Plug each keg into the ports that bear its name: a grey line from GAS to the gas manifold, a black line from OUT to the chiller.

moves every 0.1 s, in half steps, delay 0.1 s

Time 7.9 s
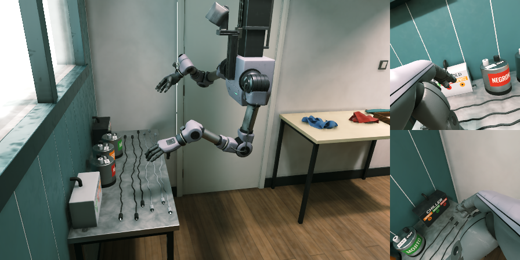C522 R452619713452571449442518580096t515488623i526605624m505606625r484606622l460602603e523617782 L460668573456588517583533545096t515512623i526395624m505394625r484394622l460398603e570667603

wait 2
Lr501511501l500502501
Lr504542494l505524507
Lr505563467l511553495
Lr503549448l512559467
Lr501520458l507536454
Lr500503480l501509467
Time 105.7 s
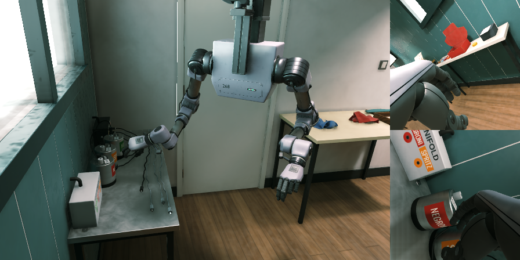C522 R423682595464584541409480463040t515520624i523574625m505574625r489540566l473538559e501628654 L594669494485595472555532577034t515477624i523428625m505428625r489460566l473462560e649621598

R528540459473514479500
R526542458472516478500
R526544458472516478500
R526544462473514479500
R527546460471514479500
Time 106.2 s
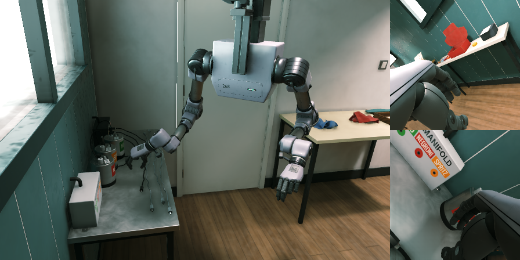C522 R431694584486597521403490479040t515520624i523574625m505574625r489540566l473538559e505633646 L594669494485595472555532577034t515477624i523428625m505428625r489460566l473462560e649621598

R522546464472514480500
R518546471476512482500
R511546483481510486500
R505542492484508488500
R501526498491504492500
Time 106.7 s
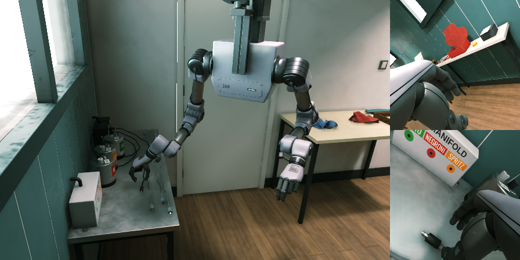C522 R437706576502600501400502491040t515520624i523574625m505574625r489540566l473538559e505635642 L594669494485595472555532577034t515477624i523428625m505428625r489460566l473462560e649621598

R500510500
hold
hold
R502504501t500502500i500499500m500498500
R501510503500502500500t500506500i500495500m500495500
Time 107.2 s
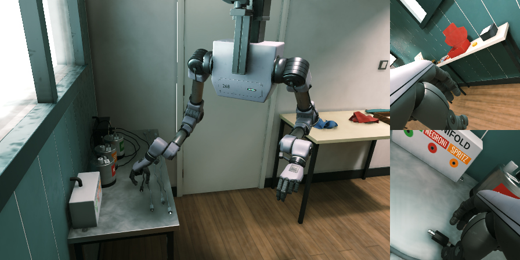C522 R437708575505600498400505492039t515520624i523574625m505574625r489540566l473538559e505635642 L594669494485595472555532577034t515477624i523428625m505428625r489460566l473462560e649621598

R501516503
R500518500t500504500i500495500m500496500
R500524500t501509498i500496499m500495499r500500499
R502526501t500499500i500499500m500499500r500500501
R500524500t500506499i500497500m500497499r500500499
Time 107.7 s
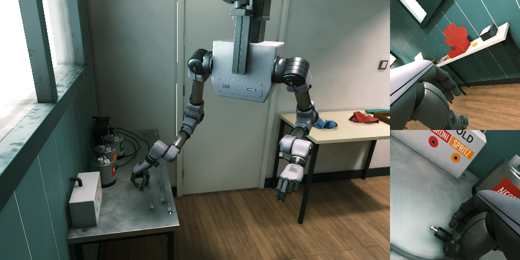C522 R437714576505600498400505493023t516529623i522567625m505567625r489540566l473538559e506636640 L594669494485595472555532577034t515477624i523428625m505428625r489460566l473462560e649621598

R500518500t499497501i500501501m500501501r500500501
R500510500
R500504500
Ri500502500
Rm500502500
Rt500502500i500499500m500499500
Rt500505500i500497500m500496500
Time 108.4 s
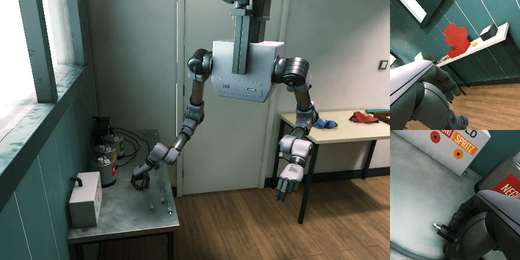C522 R437716576504600498400504493025t515527624i522566625m505566625r489540567l473538559e506637639 L594669494485595472555532577034t515477624i523428625m505428625r489460566l473462560e649621598

Ri500497500
Rt500505500i500496500m500496500
Rt500504500i500496500m500496500
Rt500504500i500496500m500496500
Rt500499500i500501500m500496500
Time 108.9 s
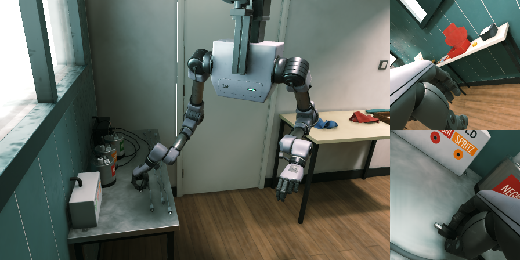C522 R436716575504600498400504493015t515532625i522563626m505560625r489540567l473538559e506637639 L594669494485595472555532577034t515477624i523428625m505428625r489460566l473462560e649621598

Rt501506498i500497499m500499499r500500499
Rt502517494i499492497m500495497r500500497l500500498
Rt503527490i499486496m500490495
Rt503528488i499484495m500487494r500500497l500500497
Rt504528488i499485495r500500497
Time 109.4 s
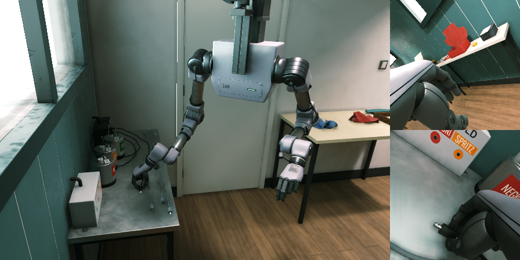C522 R437716575504600498400504493011t514535624i522563625m505559624r489540563l473538557e506637639 L594669494485595472555532577034t515477624i523428625m505428625r489460566l473462560e649621598

Rr500500497l500500498
Ri499484494r500500497l500500498
Rr500500497l500500498
hold
Rr500501497l500501498
